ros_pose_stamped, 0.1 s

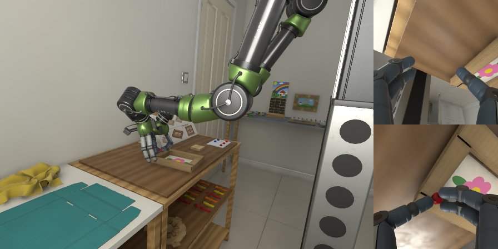R 581 41 839, -4 -5 -100, -68 -73 6, 7, tips 0 -12 127, 12 13 130, -12 13 130. L 487 195 894, -26 -16 -95, 51 -86 0, 66, tips 0 42 146, 12 -41 147, -12 -41 147. Base. Camera -34 796 1195, 52 -83 -22, -84 -54 6
right_pose: {position: {x: 0.5814, y: 0.0408, z: 0.8393}, orientation: {x: 0.930, y: -0.366, z: -0.009, w: 0.028}}
right_gripper: {position: 0.0075}
right_thumb: {thumb_x: 0.0000, thumb_y: -0.0117, thumb_z: 0.1273}
right_index: {index_x: 0.0115, index_y: 0.0128, index_z: 0.1299}
right_middle: {middle_x: -0.0115, middle_y: 0.0130, middle_z: 0.1300}
left_pose: {position: {x: 0.4874, y: 0.1950, z: 0.8936}, orientation: {x: 0.952, y: 0.261, z: -0.150, w: 0.043}}
left_gripper: {position: 0.0657}
left_thumb: {thumb_x: 0.0000, thumb_y: 0.0419, thumb_z: 0.1457}
left_index: {index_x: 0.0115, index_y: -0.0408, index_z: 0.1467}
left_middle: {middle_x: -0.0115, middle_y: -0.0409, middle_z: 0.1468}
base: {forward: 0.0000, left: 0.0000, turn_left: 0.000}

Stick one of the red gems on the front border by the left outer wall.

right_pose: {position: {x: 0.5859, y: 0.0745, z: 0.8233}, orientation: {x: 0.932, y: -0.362, z: -0.009, w: 0.024}}
right_gripper: {position: 0.0000}
right_thumb: {thumb_x: 0.0000, thumb_y: -0.0102, thumb_z: 0.1268}
right_index: {index_x: 0.0115, index_y: 0.0092, index_z: 0.1279}
right_middle: {middle_x: -0.0115, middle_y: 0.0094, middle_z: 0.1280}
left_pose: {position: {x: 0.4874, y: 0.1951, z: 0.8936}, orientation: {x: 0.952, y: 0.261, z: -0.150, w: 0.043}}
left_gripper: {position: 0.0660}
left_thumb: {thumb_x: 0.0000, thumb_y: 0.0418, thumb_z: 0.1455}
left_index: {index_x: 0.0115, index_y: -0.0415, index_z: 0.1466}
left_middle: {middle_x: -0.0115, middle_y: -0.0413, middle_z: 0.1469}
